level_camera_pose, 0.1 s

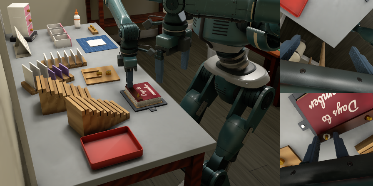R -40 605 1120, 0 100 1, 15 1 -99, 30. L 98 424 851, 0 100 -1, 67 0 74, 110. Base. Camera 1464, 0 51 86, 100 0 0
R490651530500600501515501401030 L524606463500600499567500574110 B500500500

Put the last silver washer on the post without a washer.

R489642532500600501508501400026
